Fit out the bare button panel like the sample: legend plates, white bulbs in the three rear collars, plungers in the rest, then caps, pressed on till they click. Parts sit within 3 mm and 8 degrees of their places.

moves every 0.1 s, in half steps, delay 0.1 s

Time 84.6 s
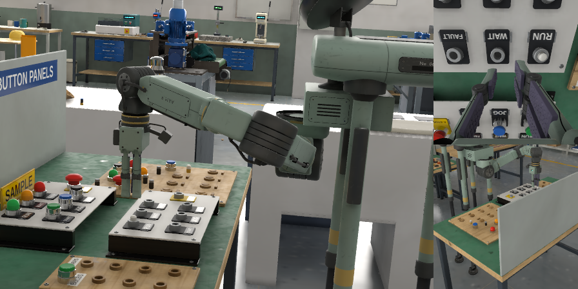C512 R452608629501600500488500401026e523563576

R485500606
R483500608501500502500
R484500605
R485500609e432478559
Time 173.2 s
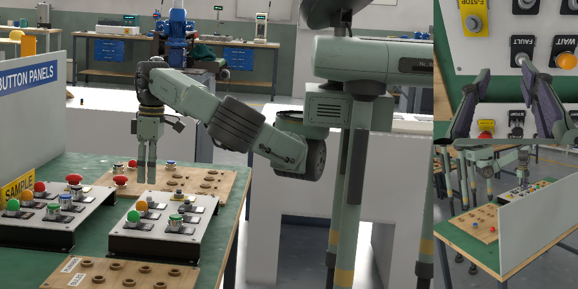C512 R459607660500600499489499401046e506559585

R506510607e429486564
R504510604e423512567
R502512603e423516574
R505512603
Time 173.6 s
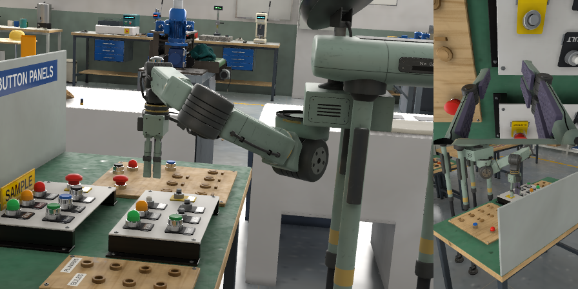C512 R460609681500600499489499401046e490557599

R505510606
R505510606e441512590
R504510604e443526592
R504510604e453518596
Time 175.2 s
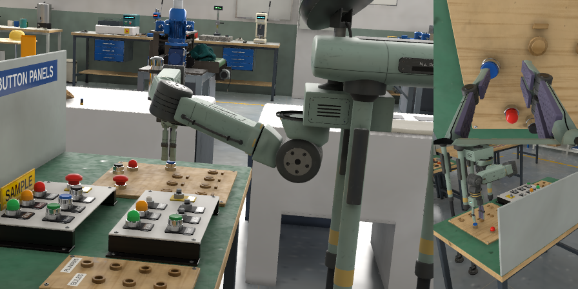C512 R464619774500600499489499401046e469565685

R497504515
hold
hold
R499512498
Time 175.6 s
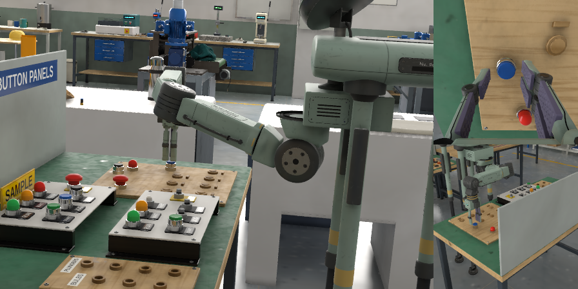C512 R464621779500600500489500401046e471566689

R500522500
R500528500
R500524500
R499514498
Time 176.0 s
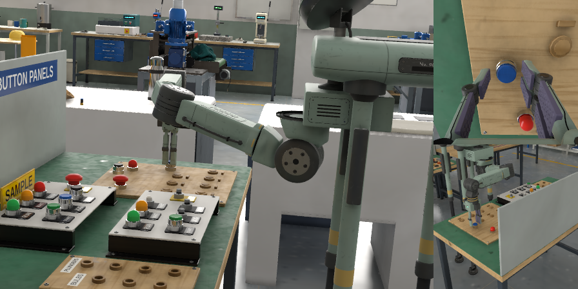C512 R464625779500600500489500401046e470568689

hold
R500500500
hold
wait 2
R500500500499500498460
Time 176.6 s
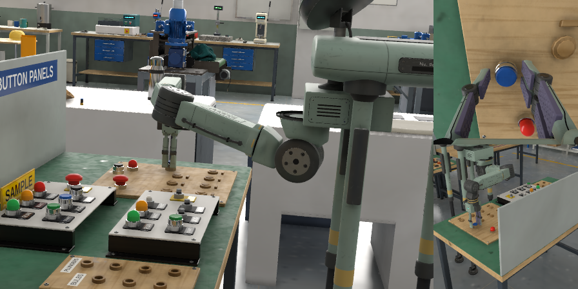C512 R464626779500600500489500401046e470569689

R500500500499500498460
R500500500500500500460
R500500500500500500460
R500500500500500500465
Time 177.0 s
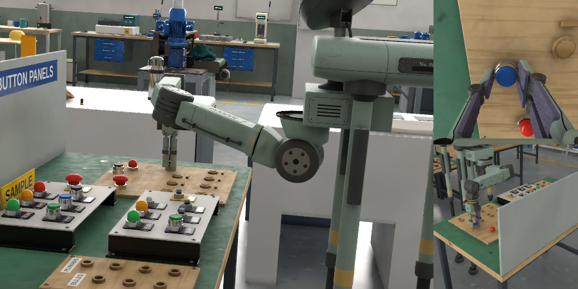C512 R464626779500600500489500401032e470569689

hold
hold
hold
R500494500
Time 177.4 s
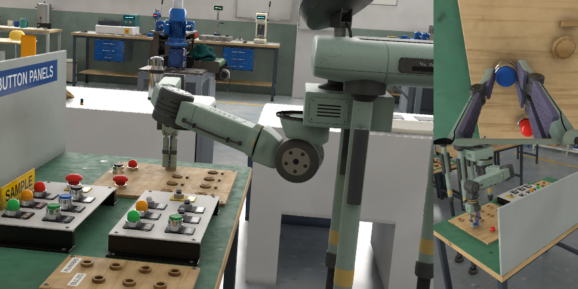C512 R464626779500600500489500401031e470569689

R500482500
R502470483
R505462458
R508462430
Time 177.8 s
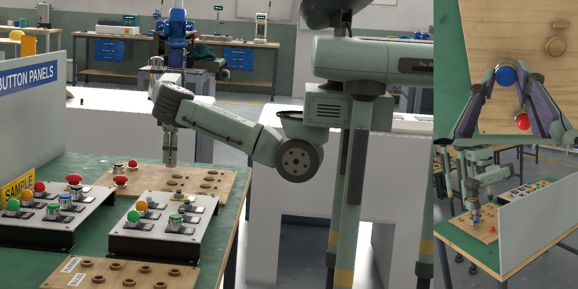C512 R464623778500600500489500401031e470567688

R510472410
R510482397
R511488392
R512490396
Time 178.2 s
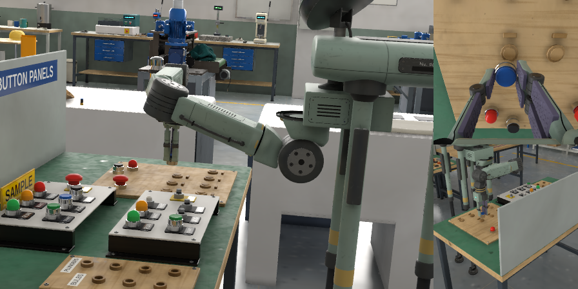C512 R466616757499600501489500401031e466562669

R512490393
R511490394e512486399
R511490394
R512490393
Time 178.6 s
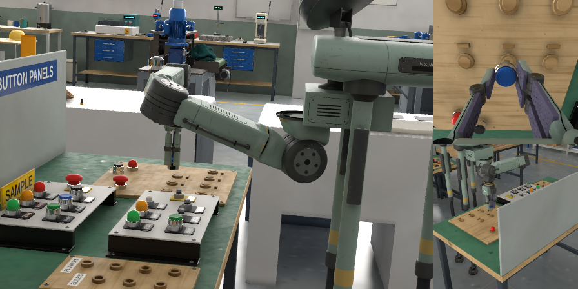C512 R469615737499600500489500401031e467559646

R512490396
R511490392
R512490393
R511490394
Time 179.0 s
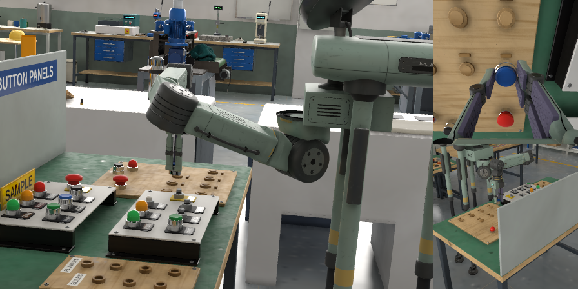C512 R472612710500600500489500401031e473559623

R511490394
R512490393
R511490394
R511490394e578518412
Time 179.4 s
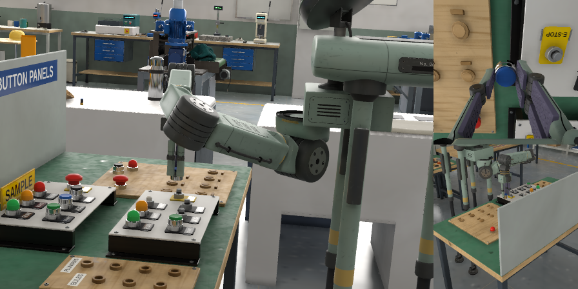C512 R474610690500600500489500401031e485563601

R511490394e599494416
R512490396e603498424
R511490394e606502434
R511490392e618496442
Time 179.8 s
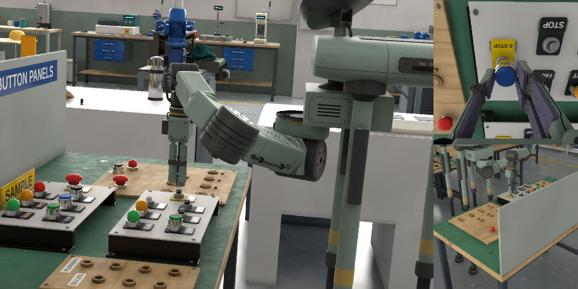C512 R477608665500600500489500401031e505565583

R511490392e626484453
R511492394e618492465
R511496394e615494475
R509506406e598506481
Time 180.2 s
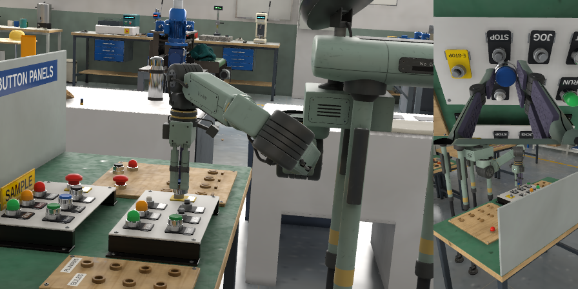C512 R479606644500600500489500401031e531564573

R509518424
R504528453
R501530479
R499522496
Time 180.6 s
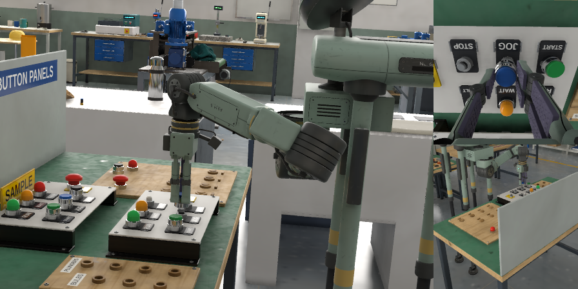C512 R481610627501600500489500401031e547569569

hold
hold
hold
R500500500
R500504500
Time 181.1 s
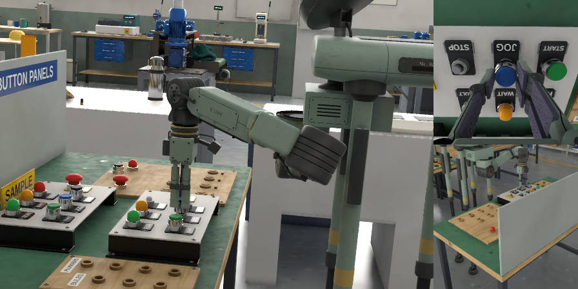C512 R481612627500600500489500401031e547570569

R500506500
R500508500
R500508500
R500508500
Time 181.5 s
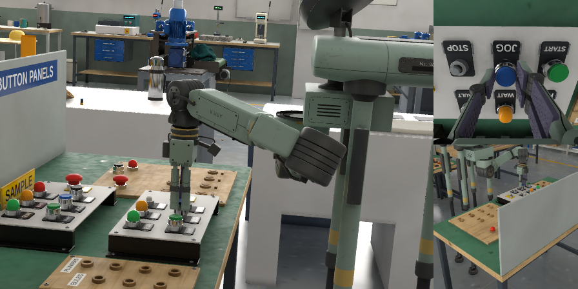C512 R481614627500600500489500401031e547571569

R500506500
hold
hold
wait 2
R500508500
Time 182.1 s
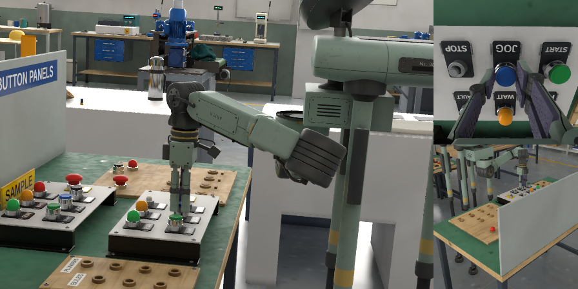C512 R481615627500600500489500401031e547572569

R500514500
R500516500
R500514500
R500520500
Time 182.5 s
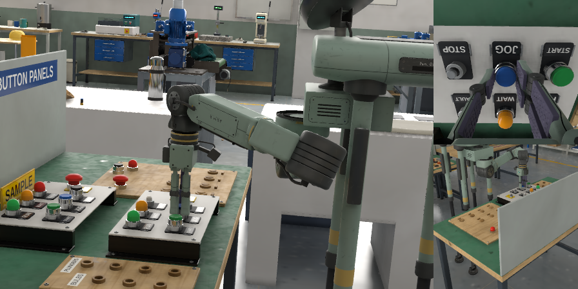C512 R481616627500600500489500401031e547572568

R500522500
R500522500
hold
R498514501
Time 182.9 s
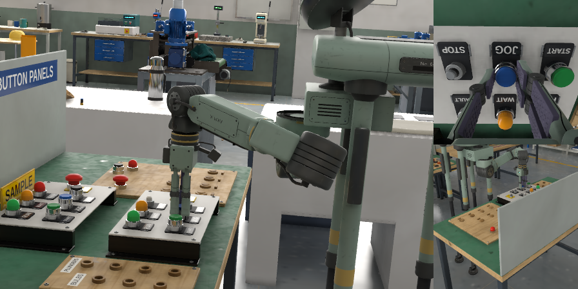C512 R481617627500600500489500401031e547573568

R498508501
R498504501
R500502500
R500500500
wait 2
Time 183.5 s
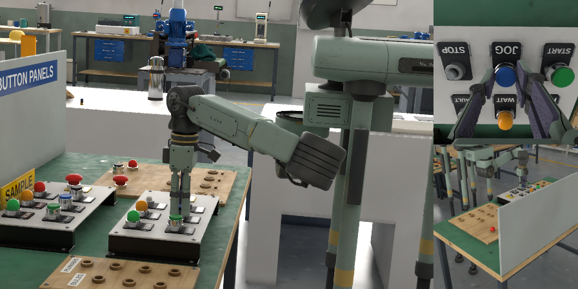C512 R481617627500600500489500401031e548573568

R498500501500500500515
hold
hold
hold
hold
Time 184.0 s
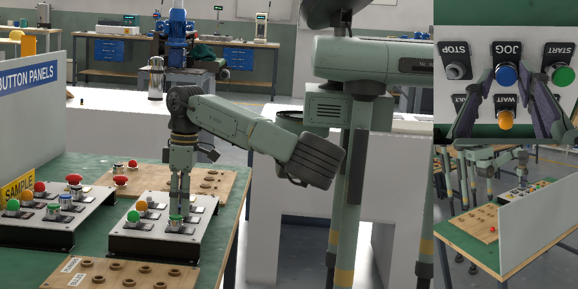C512 R481617627500600500489500401042e547573568

hold
R500492500
R500476500
R497462512e489474506
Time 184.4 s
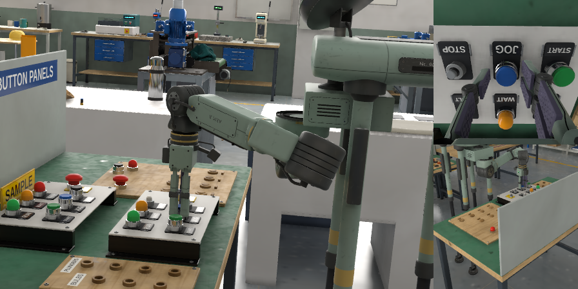C512 R481616627500600500489500401046e547573568

R489456537500504500500e466460512
R478464566e438454519
R472482586500504500500e416456526
R469496599500506500500e405460532
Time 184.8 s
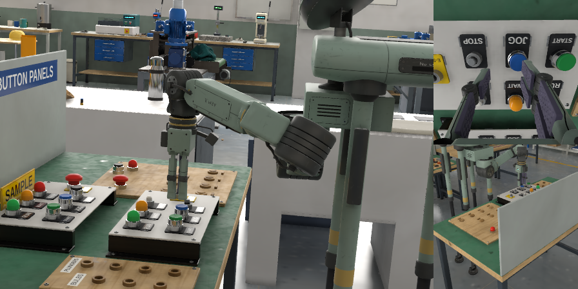C512 R479608635500600500487500401046e540565571

R467504603503506500500e401466540
R467510603503504500500e402468550
R467510603501504502500e393490552
R467510603501506502500e387510557
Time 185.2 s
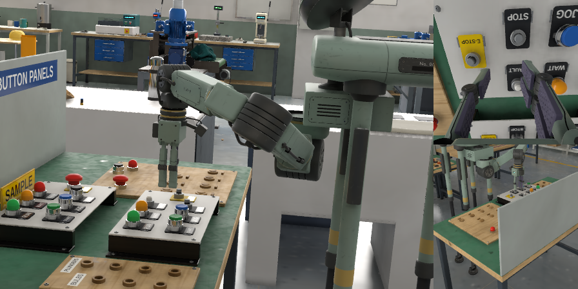C512 R472608657501600500483500401046e518556580

R467510603500506500500e395502568
R467510603501506502500e407496576
R468508602501506502500e407520576
R467508603e411524581
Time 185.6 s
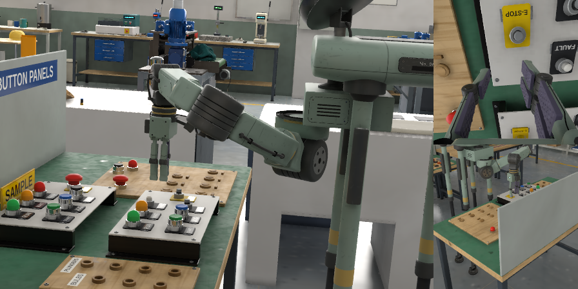C512 R465610676501600499480499402046e495556595

R466512601503504500500e427508588
R467510603501506502500
R467508603501506502500
R465510604501506502500
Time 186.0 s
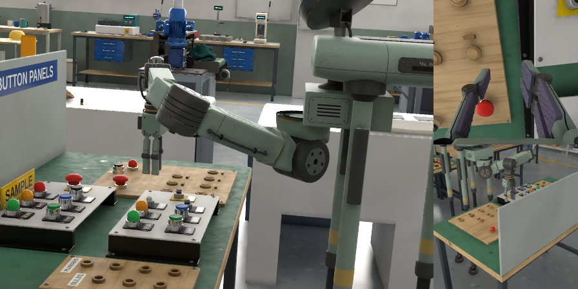C512 R457612701501600499475500403046e479558614

R466510601501506502500
R466510601
R466510601501504502500
R466510601501506502500
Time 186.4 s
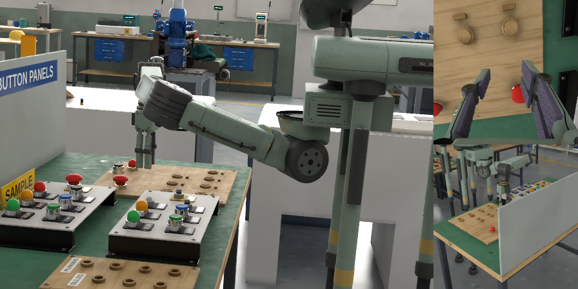C512 R451614721501600499472499404046e469559636

R466510601501506502500
R466510599501506502500
R466508601501506502500
R464510600
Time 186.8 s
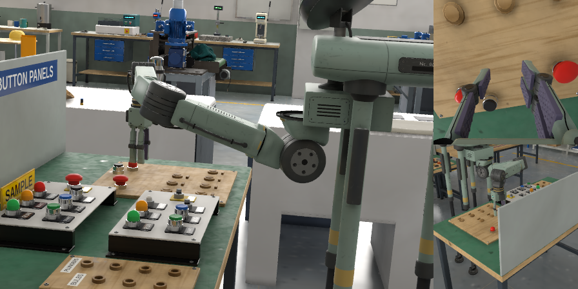C512 R443616746501600499468499405046e465563660

R466512596502504503500
R471514582502506503500e519512592
R477516561501504502500e521504575
R485510535e514506543
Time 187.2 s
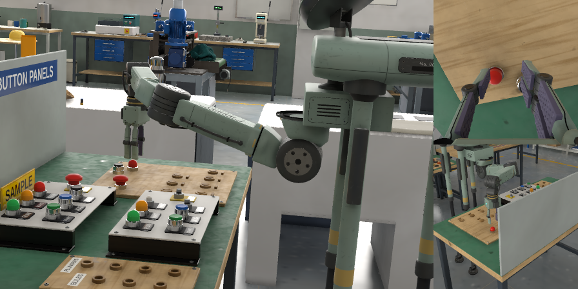C512 R437618767501600499464500407046e468566683

R491504515
R496502501
hold
hold
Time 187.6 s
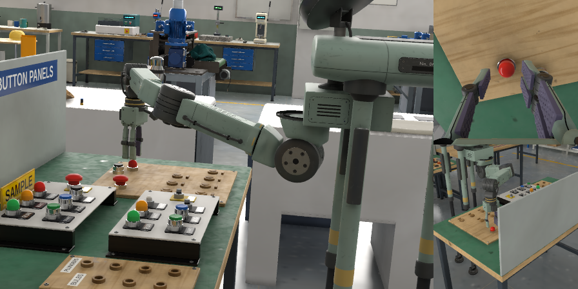C512 R435620772501600500464500407046e470567689

R497514500
R497528500
R497534500
R499528498
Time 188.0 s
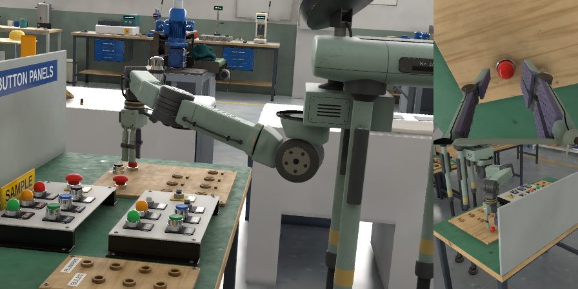C512 R435623772500600500464500407046e470569689

R500518500
hold
hold
hold
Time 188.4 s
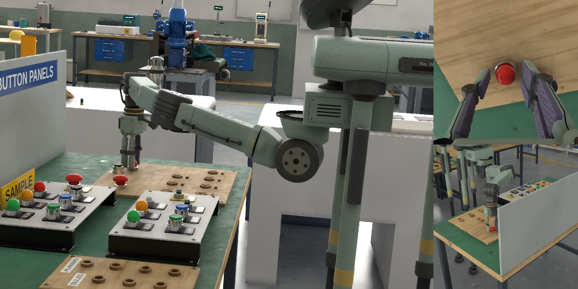C512 R434627772500600500464500407046e469571689

hold
R500500500500500500460
R500500500500500500460
R500500500500500500460
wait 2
R500500500500500500460
R500500500500500500462
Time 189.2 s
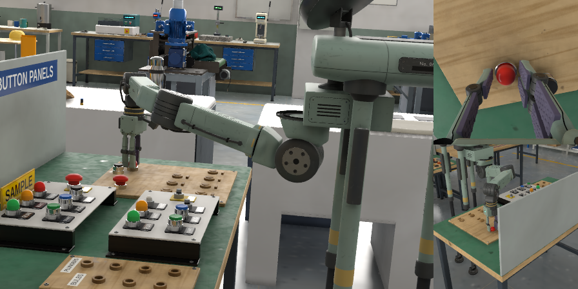C512 R434627772500600500464500407034e469571689

hold
hold
hold
R500498500
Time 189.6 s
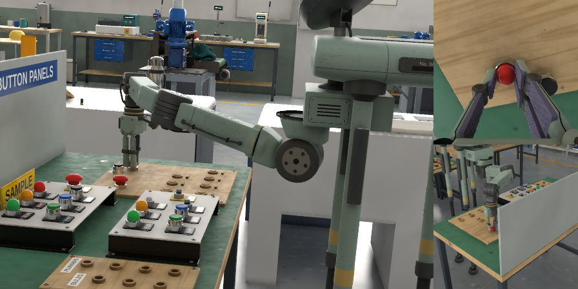C512 R434627772500600500464500407026e469571689

R500488500
R501476494
R508464471500498500500
R512458442500496500500
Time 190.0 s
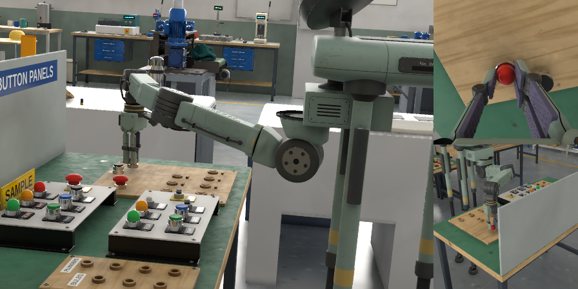C512 R434624771500600500464500407026e469569688

R516464414500494500500
R520476397499494498500
R524482392500494497500
R524486389499494498500
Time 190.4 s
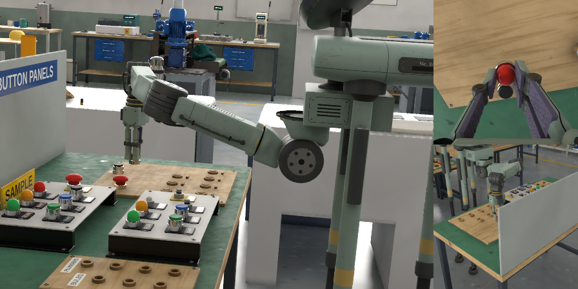C512 R438617755499600500467500406026e466563669

R523486390499494498500e511476392
R523488390499494498500e517482392
R523488387499492498500e515510391
R523488387498492497500e519518393
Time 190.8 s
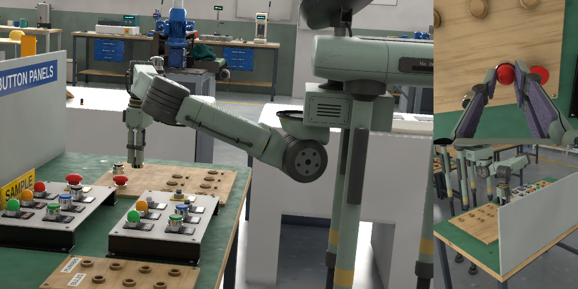C512 R444613728499600500472500404026e468558644

R521488389498494497500
R523486390499494498500
R523486387499492498500
R523488390499492498500
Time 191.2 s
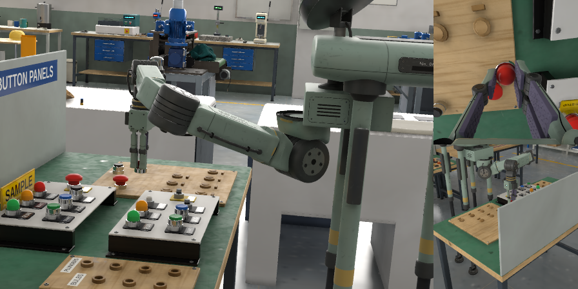C512 R449610704499600500477500403026e475560620

R521488389499494498500
R521488389499494498500
R523488387499494498500e575502415
R523488387499494498500e586492422
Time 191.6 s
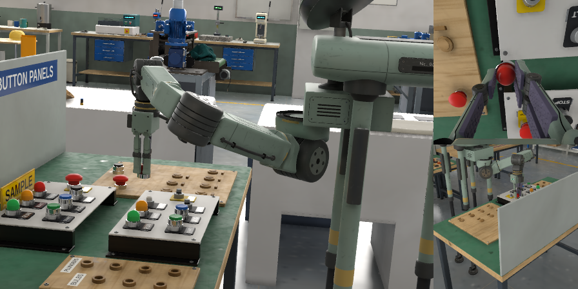C512 R453608680499600500482500402026e487561600

R523490390499494498500e586500429
R522496393499492498500e581516435
R518510409e569524448
R512524432499496498500e553526461
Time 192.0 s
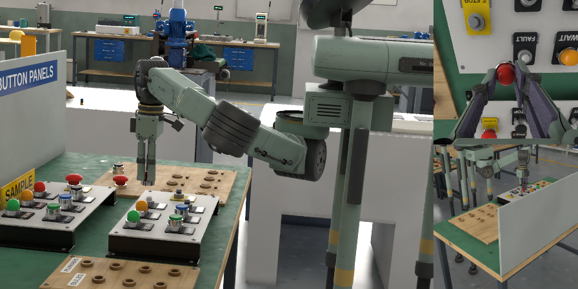C512 R458606656500600500487500401026e506562584

R507530461e530522476
R503526488e510514490
R500516500
hold
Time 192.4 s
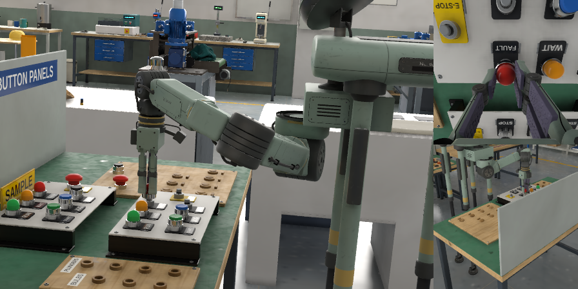C512 R460612649500600500488500401026e513567578

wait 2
R500500500
R500504500
R500506500
R500508500
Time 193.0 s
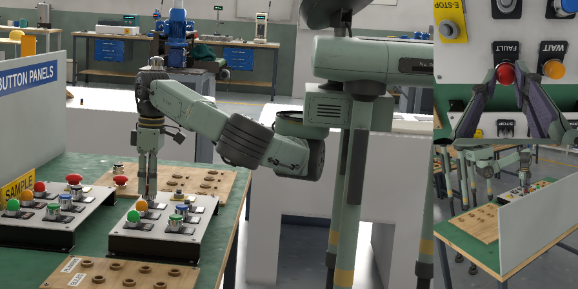C512 R460613650500600500488500401026e513567578

R500508500
R500508500
R500506500
hold
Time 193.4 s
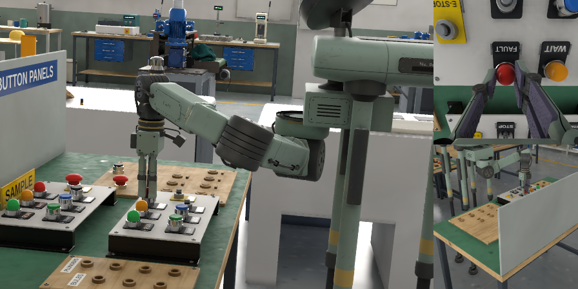C512 R460614649500600500488500401026e513568578

hold
R500500500
hold
R500504500
R500510500
R500516500
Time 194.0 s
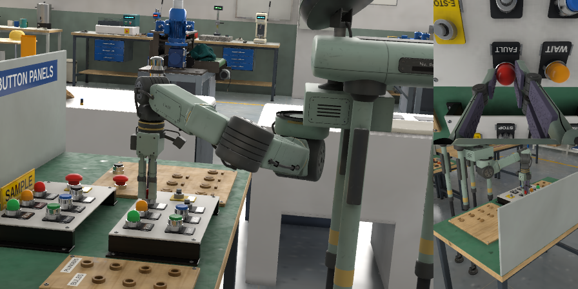C512 R460615649500600500488500401026e513568578

R500516500
R500518500
R500522500
R500524500
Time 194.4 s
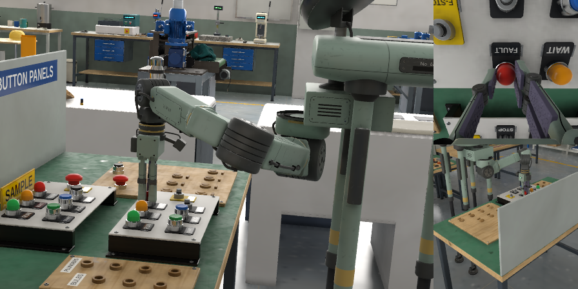C512 R460617649500600500488500401026e513569578

hold
R500518500
R500512500
R500508500
R500504500
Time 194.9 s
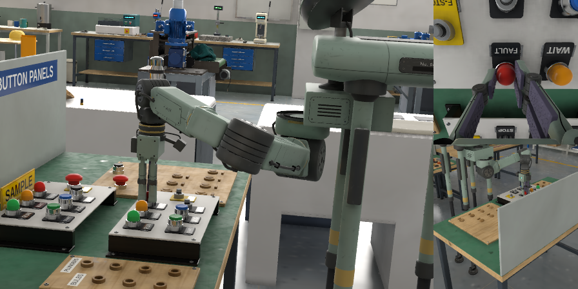C512 R460617649500600500488500401026e513569578

R500502500
hold
hold
R500502500500500500520
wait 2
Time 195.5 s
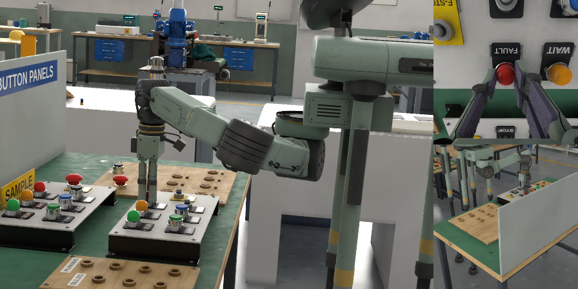C512 R460617649500600500488500401027e513569578

hold
hold
hold
R500488500
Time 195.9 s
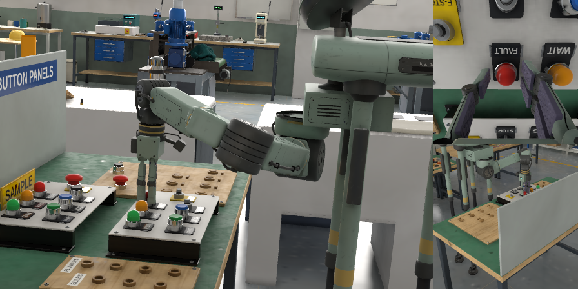C512 R460617649500600500488500401046e513569578

R500468500
R496456514
R487456538
R478466566
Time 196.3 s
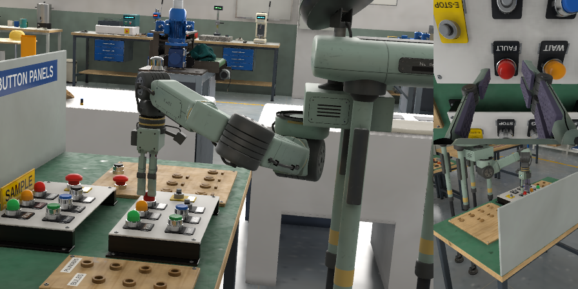C512 R460612650500600500488500401046e512567579

R472484586
R469502599e426472564
R468510602
R468512602
